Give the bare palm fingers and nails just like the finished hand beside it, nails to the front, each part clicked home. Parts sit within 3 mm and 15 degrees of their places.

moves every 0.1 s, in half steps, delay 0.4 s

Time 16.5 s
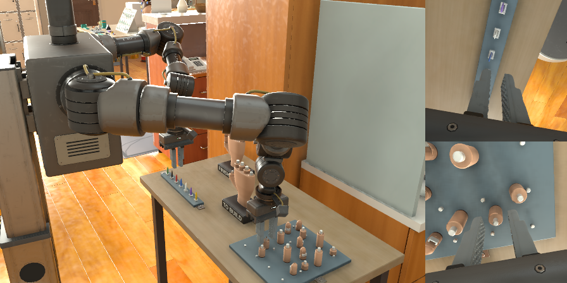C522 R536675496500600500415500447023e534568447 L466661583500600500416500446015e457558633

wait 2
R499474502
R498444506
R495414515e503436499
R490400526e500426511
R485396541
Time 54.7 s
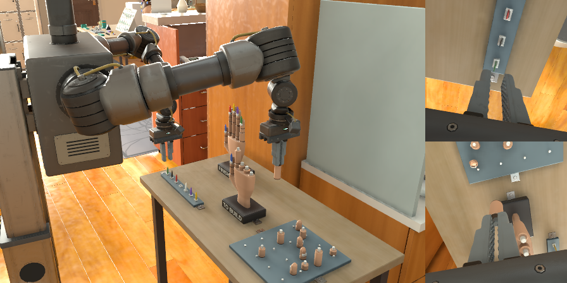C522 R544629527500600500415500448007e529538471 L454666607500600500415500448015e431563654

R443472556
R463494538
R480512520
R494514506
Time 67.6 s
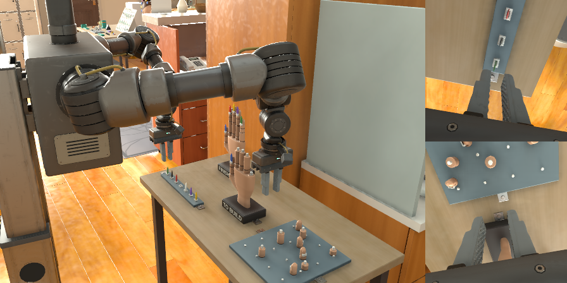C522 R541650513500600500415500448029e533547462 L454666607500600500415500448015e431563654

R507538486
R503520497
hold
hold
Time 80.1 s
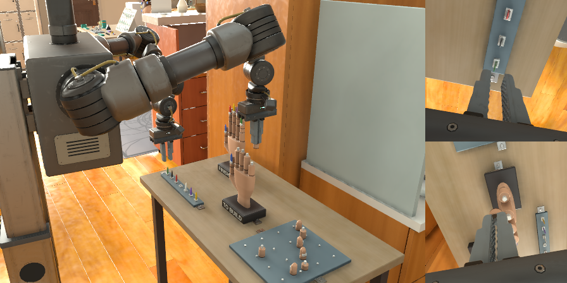C522 R529619543500600500415500448005e523531483 L454666607500600500415500448015e431564654

R494514506
hold
hold
hold
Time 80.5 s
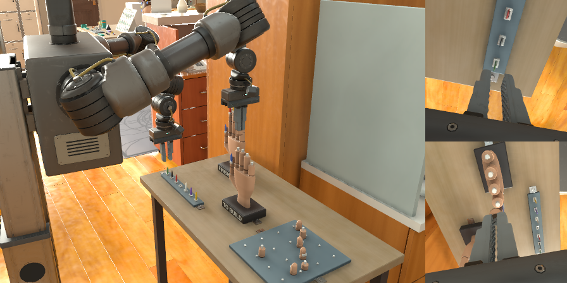C522 R518615554500600499415500448005e516526495 L454666608500600500415500448015e431564654

hold
R500524500512500507500
R500548500521500512500
R503554497517500511500
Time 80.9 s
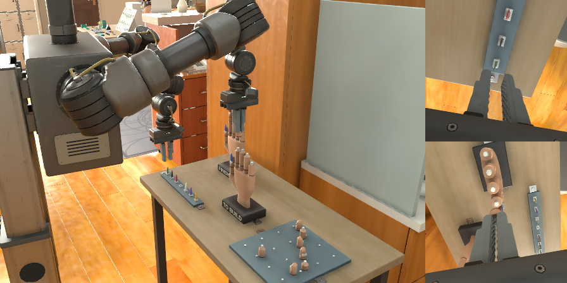C522 R518616555500600500415500448005e515526496 L454666607500600500415500448015e431564654

R503542497
R499534502
R494530504
R497532503
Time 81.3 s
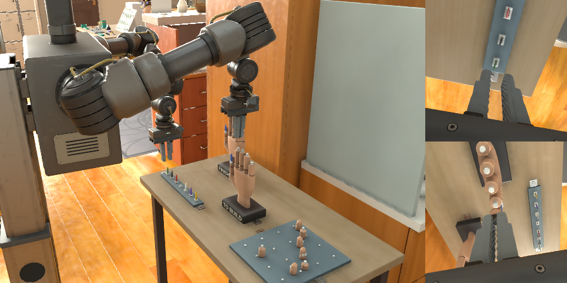C522 R518622555495600508415500448005e520530492 L453666608500600500415500448015e431564654

R500532500
hold
hold
R500514500
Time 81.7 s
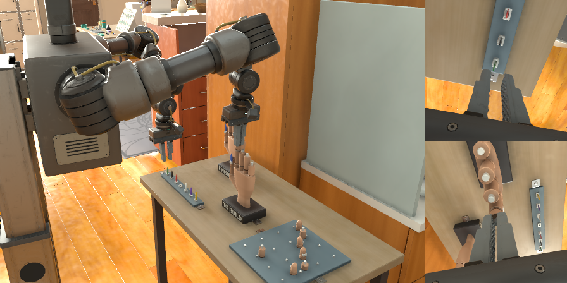C522 R518627555495599510415501448005e522536490 L453665607500600500415500448015e431563654

R500504500
R500502500
hold
hold
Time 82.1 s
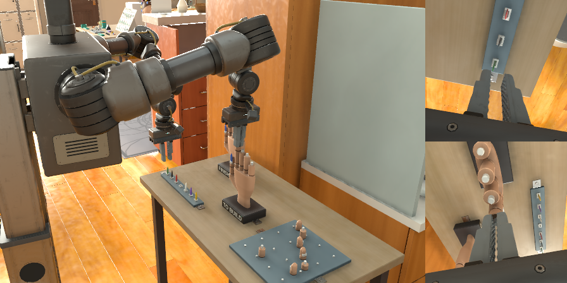C522 R518628555495599510415501448005e522537490 L453666607500600500415500448015e431564654

hold
hold
R500502500501500503519
hold
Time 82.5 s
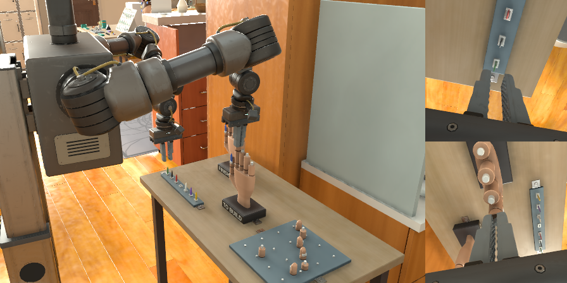C522 R518628555494599510415500448005e522537490 L454666607500600500415500448015e431564654

R500502500500500500500
hold
hold
hold
R501484498
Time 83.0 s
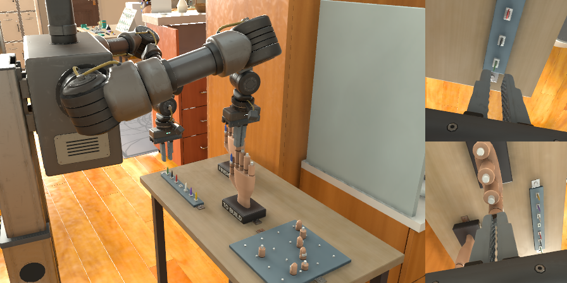C522 R518628555494599510415500448009e523537490 L454666607500600500415500448015e431564654

R504456495
R523448477e499458474
R551466448496500499500
R572500424496500499503
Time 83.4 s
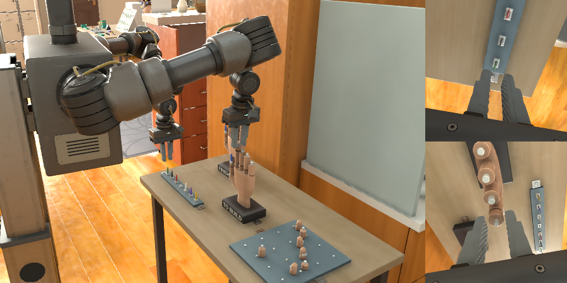C522 R518628555494599510415500448024e523537490 L454666607500600500415500448015e431564654

R579528416496500499500
R579550418496500499504
R575562423495500496500
R573566427495502496500e519534460
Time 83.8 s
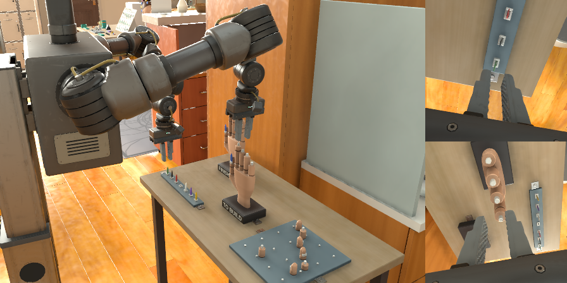C522 R523621550495599509415500448024e523531485 L454666608500600500415500448015e431563654

R568572429495500496500
R568574431497500497500
R565580432497500497503
R564584436495500496500e515568476
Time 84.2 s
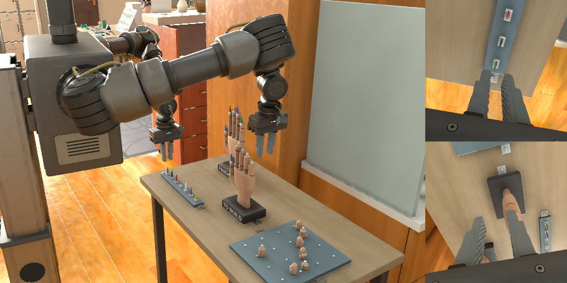C522 R539629534496600507415500448028e528535473 L454666607500600500415500448015e431563654

R558590440e513574481
R548590449497500497500e507580486
R538586459497500497500e506574494
R525574473497500497500
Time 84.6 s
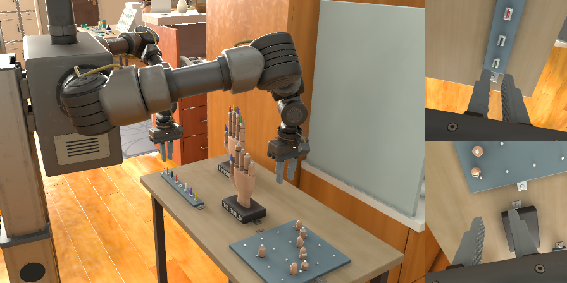C522 R552644520498600504415500448031e532545467 L454666607500600500415500448015e431564654

R514550490
R503530497
R500512500
hold
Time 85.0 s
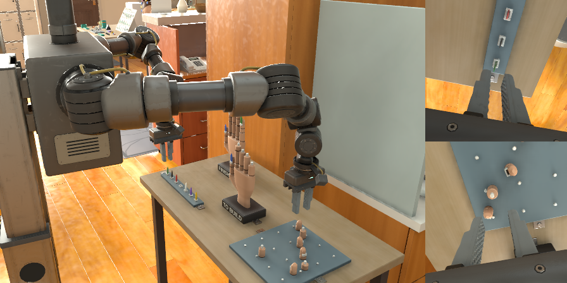C522 R562662509499600501415500448031e533560464 L454666607500600500415500448015e431564654

hold
hold
R500514500
R498528499
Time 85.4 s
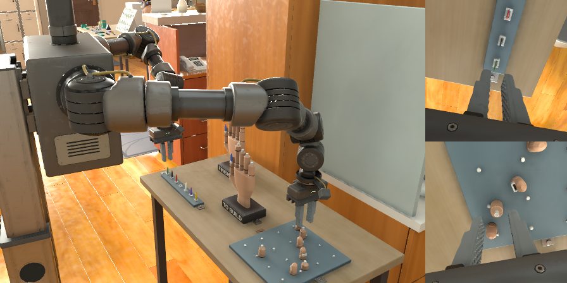C522 R564669507500600500415500448031e533566465 L454666607500600500415500448015e431564654

R498530499
R500520500
hold
hold
hold
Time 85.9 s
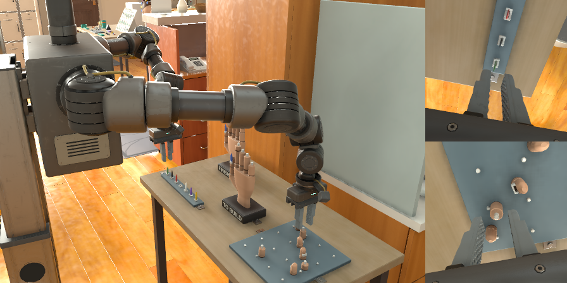C522 R564672507500600500415500448031e533568466 L454666607500600500415500448015e431564654

R500500500500500500469
hold
hold
hold
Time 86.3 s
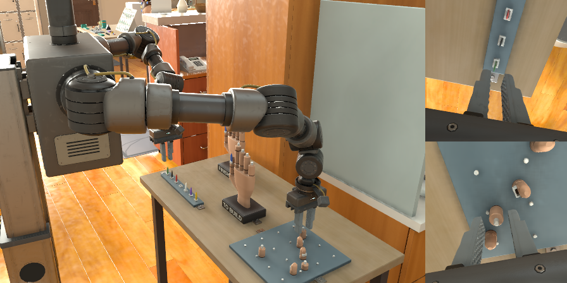C522 R564675507500600500415500448031e533570467 L454666607500600500415500448015e431564654

hold
hold
hold
hold
R494472506
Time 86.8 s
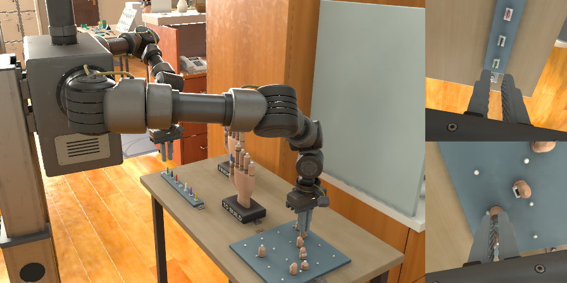C522 R564675507500600500415500448006e533570467 L454666607500600500415500448015e431564654

R486444514
R473416526
R459406536
R454402545
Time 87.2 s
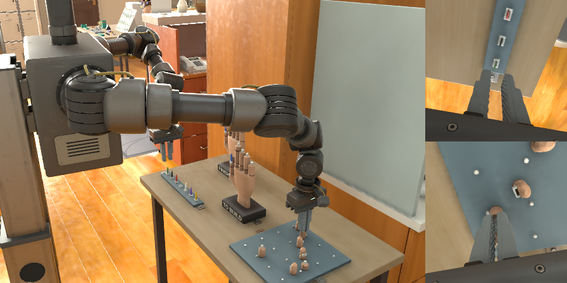C522 R564675507500600500415500448005e533570467 L454666607500600500415500448015e431564654

R449404552e493430519
R444408554
R443410556
R442412555
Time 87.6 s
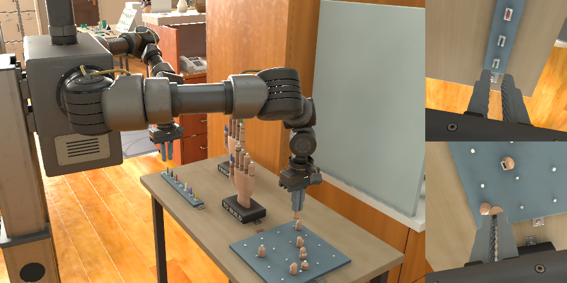C522 R558658513501600501415501448005e533560465 L454666607500600500415500448015e431564654

R441414557
R438416558e476440542
R438420560e466428552
R436420564e461428554
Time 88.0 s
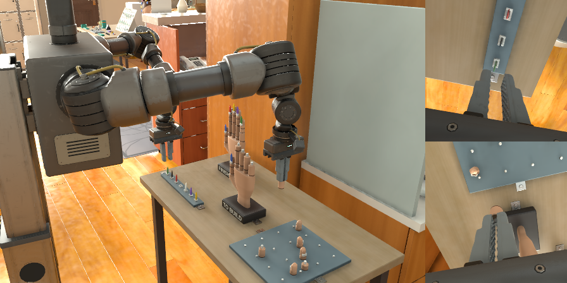C522 R547639524500600501415501448005e532547469 L454666607500600500415500448015e431564654

R434424563
R438434560e458446551
R447452551e460454547
R464480536
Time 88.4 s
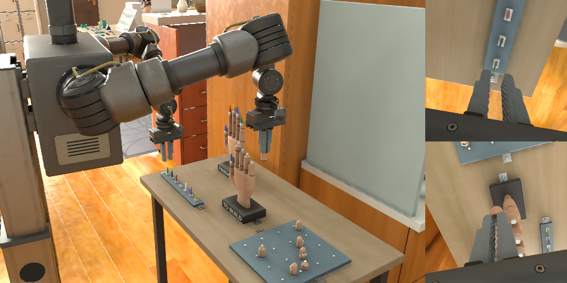C522 R535623536500600500415500448005e527534477 L454666607500600500415500448015e431564654

R480502520
R494512506
hold
hold
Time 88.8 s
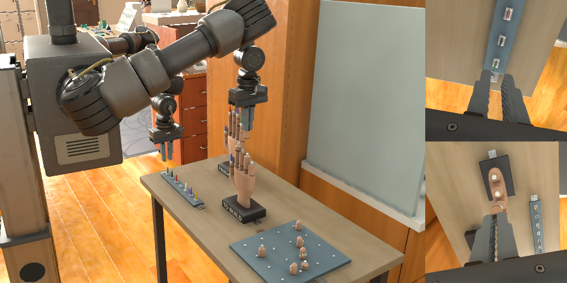C522 R523611548500600500415500448005e518523487 L454666607500600500415500448015e431564654

hold
hold
R500528500
R500552500
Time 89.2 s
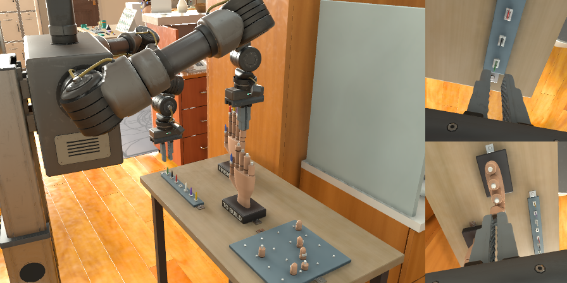C522 R522612549500600500415500448005e517523490 L454666607500600500415500448015e431564654

R501558498
R501544498
R500534500
R498530499
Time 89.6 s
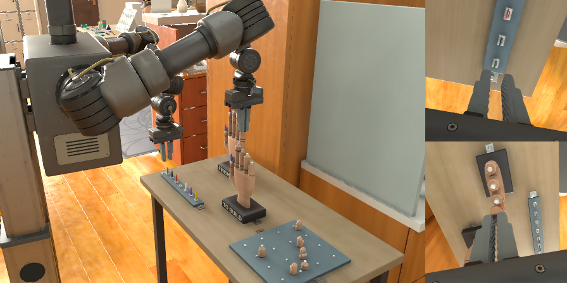C522 R521615549500600500415500448005e518524490 L454666607500600500415500448015e431564654

R498530499
R500532500
hold
hold
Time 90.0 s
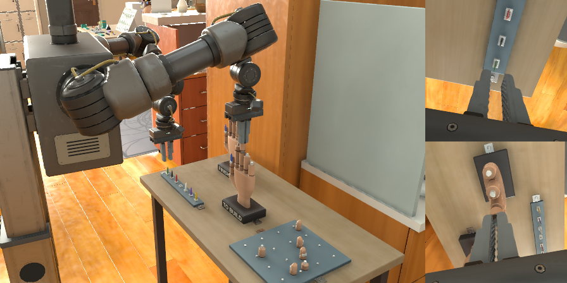C522 R521624549500600500415500448005e520531491 L454666607500600500415500448015e431564654

R501512498
R501502498
R501500498
hold
hold
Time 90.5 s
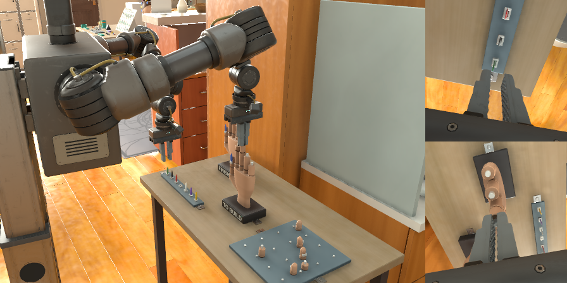C522 R521625549500600501415501448005e520533492 L453666607500600500415500448015e431564654

hold
hold
R500500500498500499519
hold
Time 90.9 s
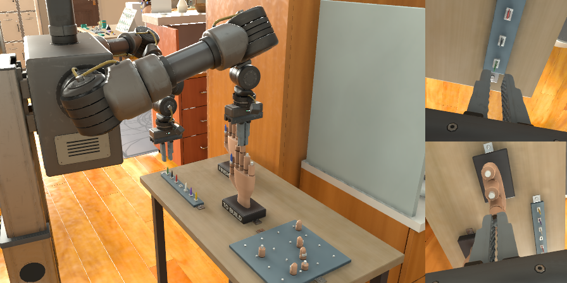C522 R521625549500600500415500448005e520532491 L454666607500600500415500448015e431564654

hold
hold
R501484498
R501458498
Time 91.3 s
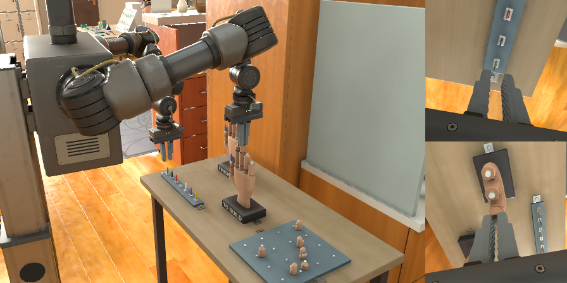C522 R521625549500600500415500448013e520532492 L454666607500600500415500448015e431564654

R505456474e501464468
R509486433e521480435
R515526399500500500503e538506412
R521548390e540520406
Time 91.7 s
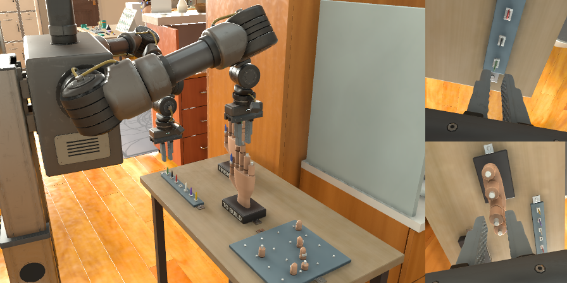C522 R521623549500600500415500448024e520532492 L454666607500600500415500448015e431564654

R520560392499500502504e537530411
R518564398e531534415
R514566403
R513570405
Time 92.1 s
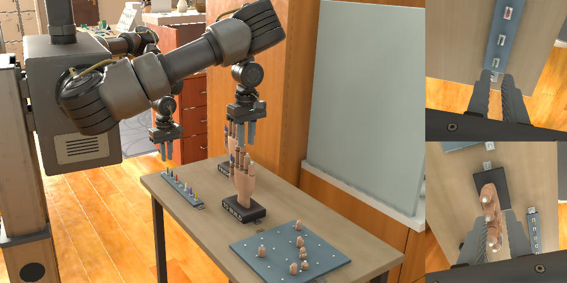C522 R523622536501600500415501448025e523528481 L454666608500600500415500448015e431564654

R515572405
R516576408500500500503
R515582412
R515586418e508574424
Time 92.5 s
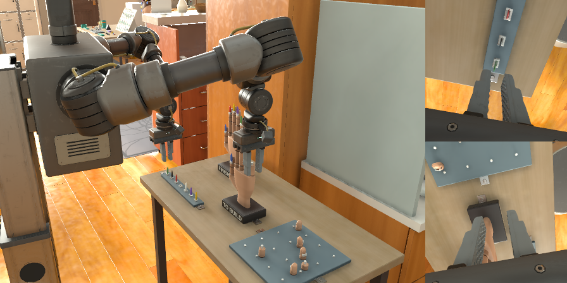C522 R527635515500600500415500448028e530535464 L454666608500600500415500448015e431564654

R513584430
R510584444
R507570464
R502554482e499552480 Le501500498
